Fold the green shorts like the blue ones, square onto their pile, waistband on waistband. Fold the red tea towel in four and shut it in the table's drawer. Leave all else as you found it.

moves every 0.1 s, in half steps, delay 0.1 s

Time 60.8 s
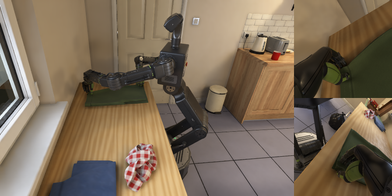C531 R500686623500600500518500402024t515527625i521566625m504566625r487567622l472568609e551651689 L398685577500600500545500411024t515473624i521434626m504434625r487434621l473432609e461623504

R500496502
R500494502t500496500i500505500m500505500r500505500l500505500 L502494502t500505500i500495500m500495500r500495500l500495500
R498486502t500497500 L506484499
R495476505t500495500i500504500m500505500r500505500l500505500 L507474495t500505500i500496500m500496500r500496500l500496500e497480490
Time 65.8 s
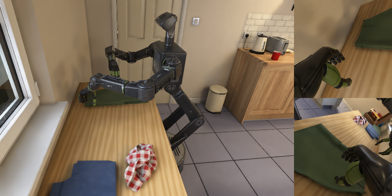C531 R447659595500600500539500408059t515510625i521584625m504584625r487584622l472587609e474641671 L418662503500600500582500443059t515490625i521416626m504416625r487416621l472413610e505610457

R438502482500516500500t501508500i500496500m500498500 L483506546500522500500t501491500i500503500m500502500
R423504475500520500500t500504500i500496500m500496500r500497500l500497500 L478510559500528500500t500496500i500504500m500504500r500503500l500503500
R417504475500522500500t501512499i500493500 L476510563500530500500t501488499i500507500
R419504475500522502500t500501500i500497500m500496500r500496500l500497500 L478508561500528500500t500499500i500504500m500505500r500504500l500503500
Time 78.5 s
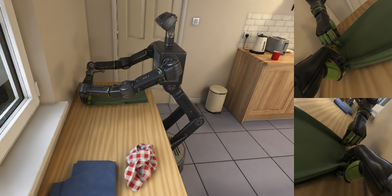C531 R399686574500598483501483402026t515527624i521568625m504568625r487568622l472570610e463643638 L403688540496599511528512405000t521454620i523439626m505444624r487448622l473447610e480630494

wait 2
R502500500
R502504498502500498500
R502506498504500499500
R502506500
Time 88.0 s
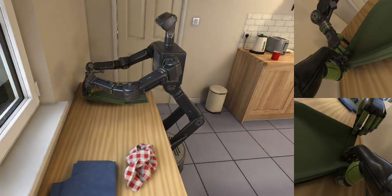C531 R400688572500599489504489401054t515512624i521580625m504581625r487581622l472584609e462642635 L406672541472596507525514404000t521453620i524438627m505444624r487449622l473447610e487624477

R504510499t500502501i500500501r500497500l500496500
Rt501509500i500497500m500499500r500494500l500494500
R503510496t501518498i500492499m500497499
R503510494496500499500t502531494i500486497m500494498
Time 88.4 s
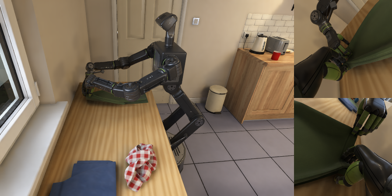C531 R400688572500600490504490401053t515511624i521579625m504580625r487577622l472579609e461641635 L406672541472596507525514404000t521453620i524438627m505444624r487449622l473447610e487624477

Rt503534492i500484497m500492499r500498500l501498500
R505506497i499486497m500491499r500495500l501495500
R504502499502500500500t501508498i499490499m500493500r500492500l500492500
R504504501t499497502i500494500r500492500l500492500
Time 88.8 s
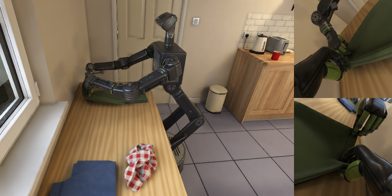C531 R400689570500599488504488401009t518544618i521566623m504571623r487573622l473575609e462642634 L405672541472596507525514404000t521453620i524438627m505444624r487449622l473447610e487624477

R504504499t499494503i500497500m500498501
R502504498500500498500t498492503i500499500m500500501r500499500l500499500 Lm500510495
R502506498498500498500t498490503i500502501r500501500l500501500
R504504499498500500500t499488504i501504502m500501502r500503500l500503500
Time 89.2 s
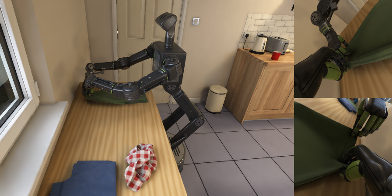C531 R400688570501599488504488401015t516536621i520564624m504567624r487567622l472569609e461642633 L406672541472596507525514404000t521453620i524438627m504444624r487449622l473447610e487624477

R504504499498500500500t499493503i501505502m500502502r500499500l500499500
R504506499498500500500t500503500i500500501m500500501r500496500l500496500
R505508497498500500500t501513496i500494498m500497499r500495500l500495500
R505508497496500499500t502522492i499488496m500493498r500496500l500496500
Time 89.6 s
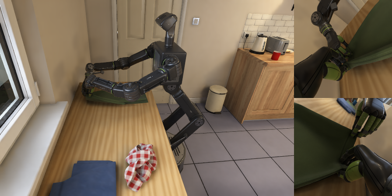C531 R400688569500599486504486401020t515532623i521566625m504568625r487566622l472568609e462642633 L406672541472596507525514404000t521453620i524438627m504444624r487449622l473447610e487624477

R503506496496500499500t503523491i499487496m500493498
R504504499496500499500t503526486i499484494m501492497
R504504499496500499500t503524487i500483494m501492497r500499500l500499500
R504504499494500499500t503524487i500482494m501492498r500498500l500498500
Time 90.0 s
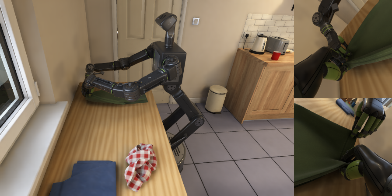C531 R400688568501598483504483402003t517545619i520562624m504564623r487563622l472565609e462643633 L405672541472596507525514404000t521453620i524438627m504445624r487449622l473447610e487624477

R505504497494500499500t503524487m500492498
R505504497492500499500t503525486i499480493m500491498r500497500l500498500
R505504497492500499500t503526485m500490497l500498500
R502504498490500500500i499479492r500497500l500497500
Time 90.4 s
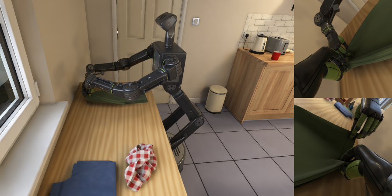C531 R400688567501597477504477403002t517545620i521562625m504562624r487560622l472562609e463644633 L406672541472596507525514404000t521453620i524438627m504445624r487449622l473447610e487624477

R502506498488500500500
R504504499488500500500t503527484i498478491m500490496r500498500
R505504497490500498500
Rl500499500
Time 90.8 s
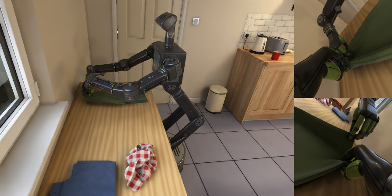C531 R400689566501595468504468405001t517546620i520563625m504562624r487558622l472560609e464645633 L405672541472596507525514404000t521453620i524438627m504445624r487449622l473447610e487624477

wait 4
Rm501490496
hold
hold
Rr500499500
hold
hold
R504494501502500502500 L502496500500500502500
R504484503503500507500
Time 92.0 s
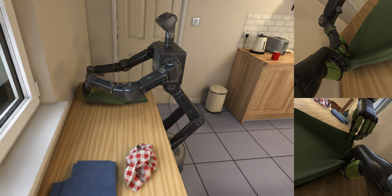C531 R400688566501594467504467406001t516546620i519563625m503561624r487558622l472559609e464646633 L405672541472596507525514404000t521453620i524438627m504445624r487449622l473447610e487624477

R505472505505502509500i501477491 L504494501
R507462505506502511500t504527484e501498531 L506492501500500502500
R508460503506500513500 L506488501499500504500
R508460503504500515500m501490496r500499500 L506488501499500506500
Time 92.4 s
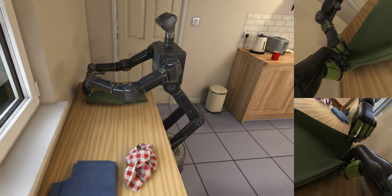C531 R401683567494596471506472404001t518546620i522562625m504561624r487557622l472559609e465646639 L406671541470595506525514404000t521453620i524438627m504445624r487449622l473447610e488624476

R510460504503500517500t502528484l500499500 L506486501499500506500
R509460506501500518500 L508484501499500506500
R510460504499502518500i497476491m501489496 L508484501499500506500
R510460504501502518500t502528483i497476490r500499499 L508484503499500506500
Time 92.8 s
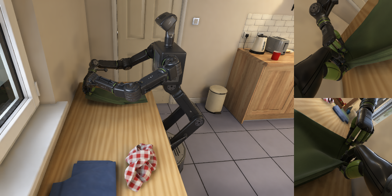C531 R402674568481595473509474404001t518546621i522563626m504561625r487557622l472558609e466647646 L407668541466594506524515404000t521453620i524438627m504445624r487449622l473447610e489623473

R510462504501500520500i498475490l501499500 L508484501499500508500
R510462504499500518500t503529483r500498500 L508484501499500508500
R507470505500500514500r500499500 L508488501
R506478503500500510500 L506492501500500502500
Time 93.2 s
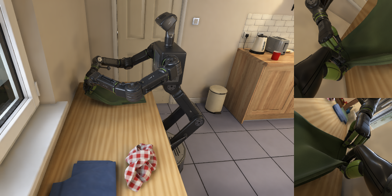C531 R403666568468591473512476404000t517546621i516563625m504559625r487555622l473557609e468647650 L408665541461592505523515404000t521453620i524438627m504445624r487449622l473447610e491621472

R504488503i504475490m501490495 L504494501
R502494500500500502500l500499500 L502496500
hold
hold
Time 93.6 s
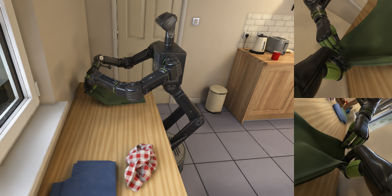C531 R403665569465590474513477404000t517546621i516563626m504560625r487555621l473557609e468647651 L408664541461592505523515404000t521453620i524438627m504445624r487449622l473447610e491621471

hold
Rm500489495
hold
R502496500 L504496501500500502500
R506484501499502506500 L508486501499500506500
R512470502498502512500 L512472502498500510500e508480485
R520456503499500516500 L520456503495498515500e511476482
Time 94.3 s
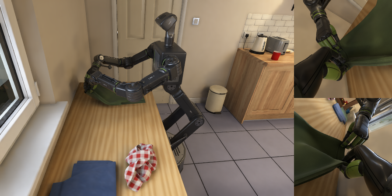C531 R404663569462589474513477404000t517546621i516563626m503560625r487555621l473556609e469647653 L409663541458591505523515404000t521453620i524438627m504445624r487449622l473447610e492619469

R524446504499500520500 L524446504495498521500e518478477
R524442504498502524500 L526442504496500524500e520476475
R524444504498502524500t504529482r500499500 L526444504497500522500
R524442502497500522500 L523442506495498521500
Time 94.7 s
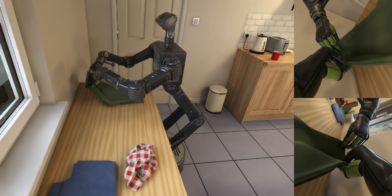C531 R408651570448581473516478404000t517546621i516563626m503559625r487555621l473556609e470647658 L413651542444583501521516403000t521453620i524438627m504445624r487449622l473447610e496614464

R524442504497500522500 L523442506495498521500
R524444504498502522500 L524444504497500522500
R524444504498502522500 L524446504497500522500
R520440501498500522500 L522442503495498521500
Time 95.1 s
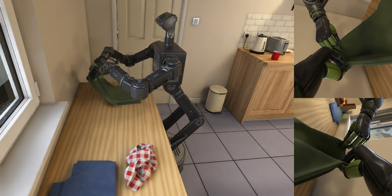C531 R412639570435571472519480404000t517546621i516563626m503559625r487554621l473556609e471645662 L417639542431573498519516403000t521453620i524438627m504445624r487449622l473447610e500612461

R518440501498500522500 L518440503495498519500
R514440502497502518500 L512438502495500517500
R510438502497502516500 L510440502497500516500
R506438501497502516500 L508440501497498516500
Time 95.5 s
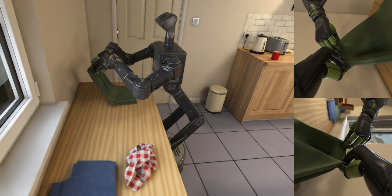C531 R415625570425560472521481404000t517546621i516563626m503559625r487554621l473556609e469642662 L420625543421562495518515403000t521453620i524438627m504445624r487449622l473447610e501609459

R508440501498502514500 L508442501498498514500
R508440501500502514500 L508440503498498514500
R508438501499500516500 L508440501495498515500
R508438501497500516500 L508440503495500515500e500476500
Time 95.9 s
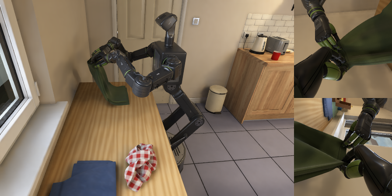C531 R416612571419551473522483404000t517546621i516563626m503559625r487554621l473556609e466636661 L421612543415552493518515403000t521453620i524438627m504445624r487449622l473447610e501605459

R508438501497502516500 L506438501497500516500e500474502
R508440501497502516500 L506440501497498516500e500478500
R508440501498500514500 L508442501498498514500
R504440501498500514500 L506440503498498512500
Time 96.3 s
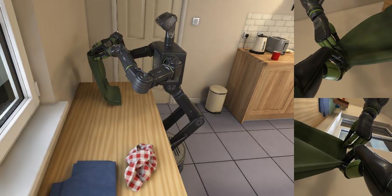C531 R417599571413541472523484404000t517546621i516563626m503559625r487554621l473556609e463631660 L421599543410542491517515402000t521453620i524438627m504445624r487449622l473447610e501599459

R502438500498502512500 L502440502496498512500
R500438500498502510500 L498440502496498510500
R496438499499502508500 L496438499499498508500
R494440499501502506500 L494440499499498506500
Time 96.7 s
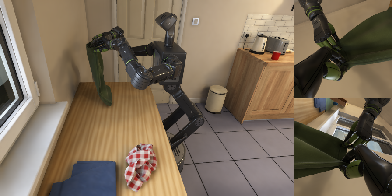C531 R416586571410533473523485404000t517546621i516563626m503559625r487554621l473556609e459623657 L421586543407535489517514402000t521453620i524438627m504445624r487449622l473447610e500594461

R494440499499502506500 L494440499499498506500
R496440499499502508500 L494440499499498508500
R496438499499502508500 L494438501499498508500
R494438499499502506500 L494438501499498506500
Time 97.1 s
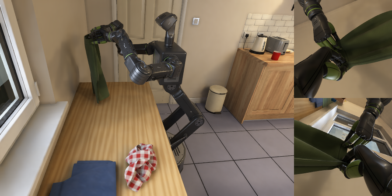C531 R414573570408529474523487404000t517546621i516563626m503559625r487554621l473556609e456614654 L419573543406530487518514403000t521453620i524438627m504445624r487449622l473447610e498588464

R494442501499502506500 L494440499499498506500
R498454500499502506500 L498452500499500506500
R500466500 L498466500
R500480500500500502500 L500482500e501488504
